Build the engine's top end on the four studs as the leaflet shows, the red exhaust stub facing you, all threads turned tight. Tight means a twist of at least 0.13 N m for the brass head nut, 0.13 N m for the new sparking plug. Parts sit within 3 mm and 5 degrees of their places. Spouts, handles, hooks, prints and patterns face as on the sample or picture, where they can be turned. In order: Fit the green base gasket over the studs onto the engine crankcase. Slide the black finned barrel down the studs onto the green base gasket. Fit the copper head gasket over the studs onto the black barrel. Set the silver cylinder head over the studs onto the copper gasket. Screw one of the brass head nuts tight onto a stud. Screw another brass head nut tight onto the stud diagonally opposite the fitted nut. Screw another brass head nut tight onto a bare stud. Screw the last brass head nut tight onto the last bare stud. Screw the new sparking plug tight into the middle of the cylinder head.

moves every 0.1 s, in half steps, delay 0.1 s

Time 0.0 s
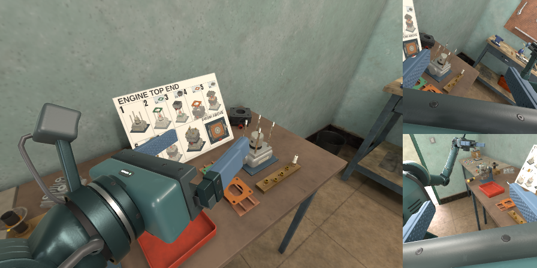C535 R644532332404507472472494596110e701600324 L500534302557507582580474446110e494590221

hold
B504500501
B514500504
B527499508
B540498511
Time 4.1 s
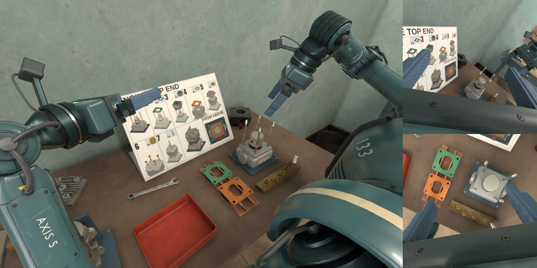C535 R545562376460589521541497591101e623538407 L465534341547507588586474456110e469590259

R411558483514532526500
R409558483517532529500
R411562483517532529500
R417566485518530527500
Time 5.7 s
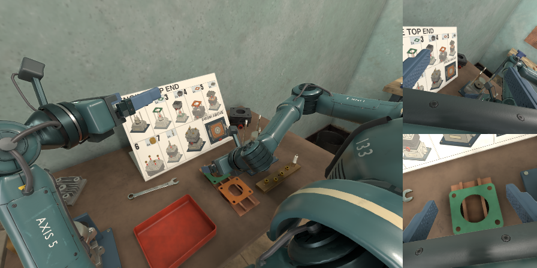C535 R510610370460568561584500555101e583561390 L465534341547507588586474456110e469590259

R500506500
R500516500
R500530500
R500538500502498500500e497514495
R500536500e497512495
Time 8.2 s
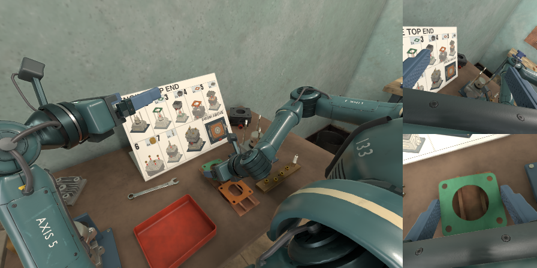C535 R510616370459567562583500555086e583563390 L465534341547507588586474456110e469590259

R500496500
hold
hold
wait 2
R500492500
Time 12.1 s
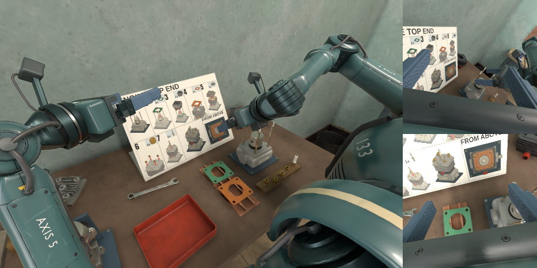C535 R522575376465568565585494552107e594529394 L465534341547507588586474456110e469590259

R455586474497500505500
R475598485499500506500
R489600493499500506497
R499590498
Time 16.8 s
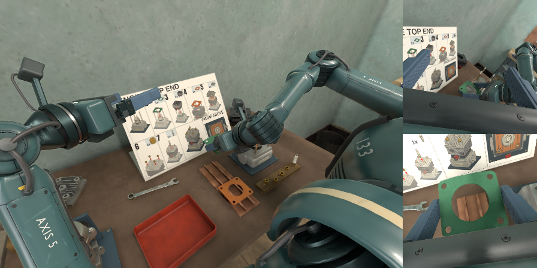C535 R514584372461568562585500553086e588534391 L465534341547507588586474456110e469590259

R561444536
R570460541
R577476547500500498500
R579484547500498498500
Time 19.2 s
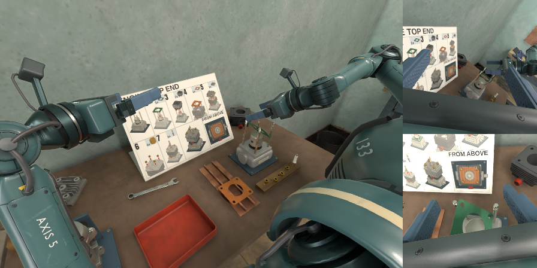C535 R544573397429551549556499583093e653541405 L465534341547507588586474456110e469590259

R509480506509440531500
R510480501507442531500
R509482496504456524500
R507486496502470517500
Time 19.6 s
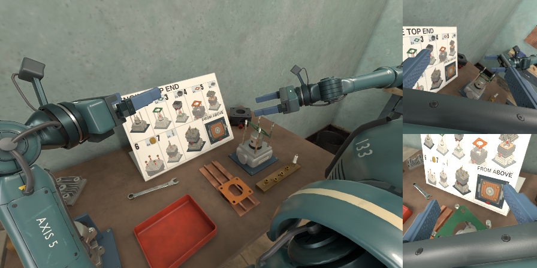C535 R546569398407532517518500598093e673547397 L466534341547507588586474456110e469590259

R503490495499478512500
R505492495499480510500
R503492495499480512500
R505488497498478514500
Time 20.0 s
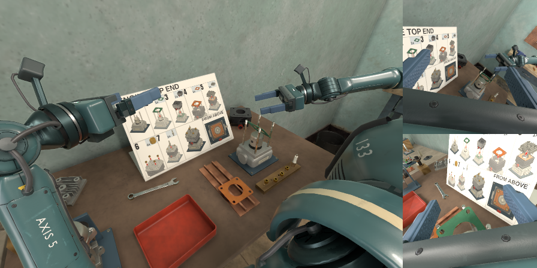C535 R548567397403523501502501600093e675542395 L465534341547507588586474456110e469590259

R509488498498472516500e477416492
R515486500497466518500e476448498
R517492492495458519500e479486509
R519498488490450524500e471522524
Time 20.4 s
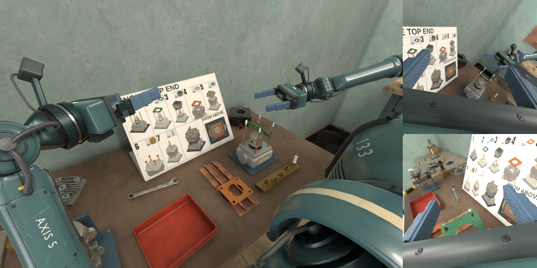C535 R550565396403511480480502598093e671531395 L465534341547507588586474456110e469590259

R522512487488446524500e465542532
R519538488489456520500
R513558491493472513500
R506566493496486507500
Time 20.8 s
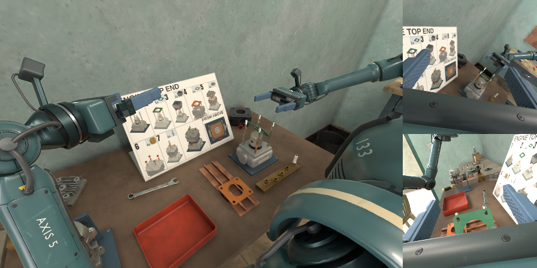C535 R554570394414495448448504585093e663539401 L465534341547507588586474456110e469590259

R503562497
R500546498
R500528500
R500512500
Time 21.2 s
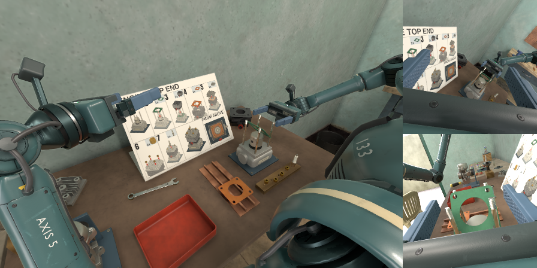C535 R554581394417493445445503583093e659544403 L465534341547507588586474456110e469590259

hold
hold
R495506497
R490512491499500498500
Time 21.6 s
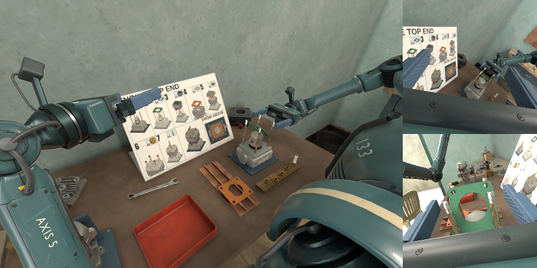C535 R554583394417493445445503583093e659545404 L465534341547507588586474456110e469590259

R485518488
R483520485
R483520487
R485518488500500500494
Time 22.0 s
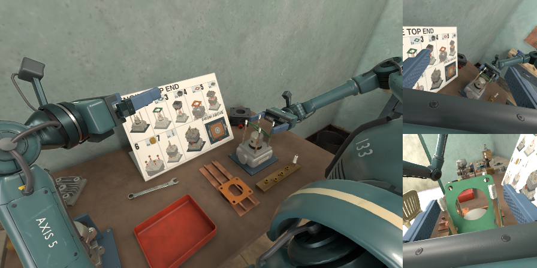C535 R551587391417493445445504583093e655547405 L465534341547507588586474456110e469590259

R488516491
R489512493
hold
R499502498
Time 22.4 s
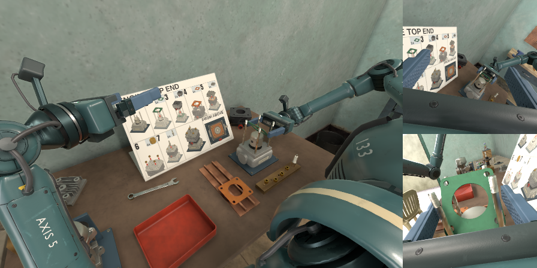C535 R548589389417493445445504583087e653549406 L465534341547507588586474456110e469590259

hold
R500500500
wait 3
R500500500500500500497
R500500500500500500496
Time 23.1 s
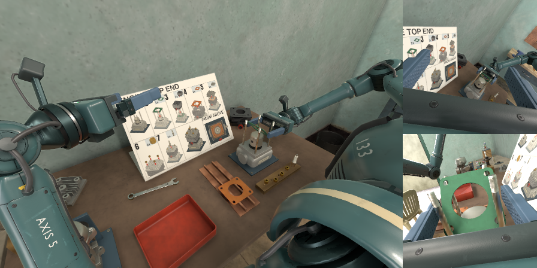C535 R548589389417493445445504583087e653549406 L465534341547507588586474456110e469590259

hold
R500500500500500500497
hold
hold
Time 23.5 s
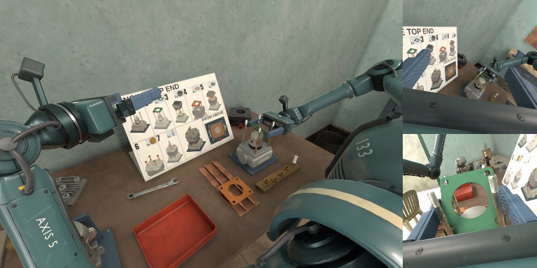C535 R548589389417493445445504583080e653549406 L465534341547507588586474456110e469590259

hold
R500500500500500500505
hold
hold
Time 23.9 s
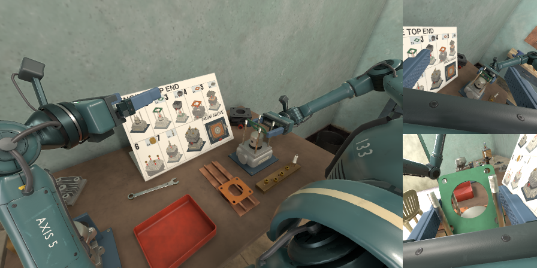C535 R548589389417493445445504583085e653549406 L465534341547507588586474456110e469590259

hold
R500500500500500500497
hold
R500500500500500500497
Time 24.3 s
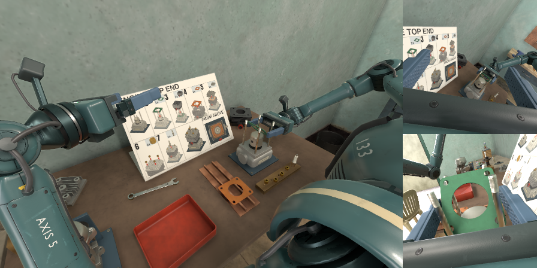C535 R548589389417493445445504583082e653549406 L465534341547507588586474456110e469590259

hold
hold
hold
R500500500500500500505
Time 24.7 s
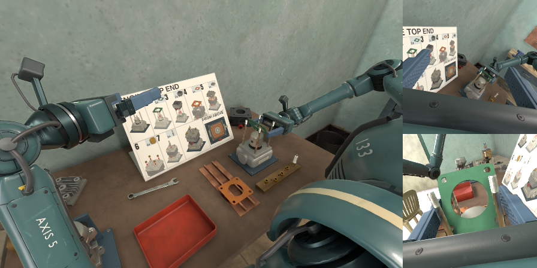C535 R548589389417493445445504583080e653549406 L465534341547507588586474456110e469590259

hold
hold
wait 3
R500500500500500500496
hold
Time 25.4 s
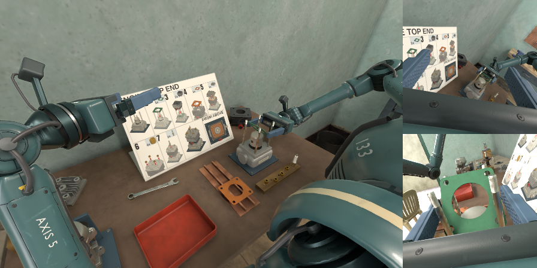C535 R548589389417493445445504583085e653549406 L465534341547507588586474456110e469590259

hold
hold
hold
hold
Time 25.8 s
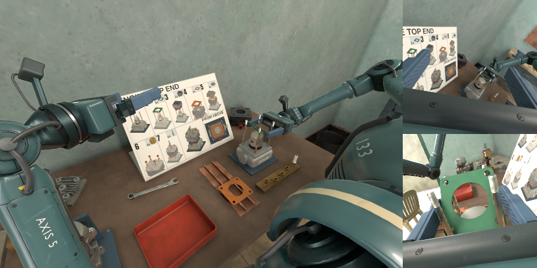C535 R548589389417493445445504583081e653549406 L465534341547507588586474456110e469590259

R500496500501500504500
R500490500499500510500
R500476502498500514500
R498462500498502514500
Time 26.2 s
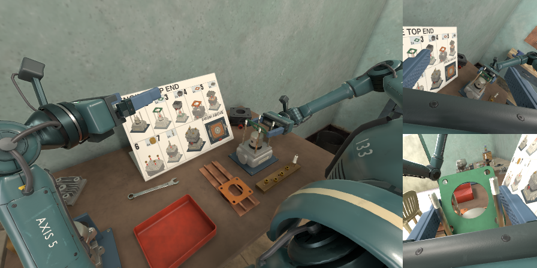C535 R548588389417489445445502583081e653550406 L465534341547507588586474456110e469590259

R498448500499502510500
R500442500
R500440500
R498442500500502498500
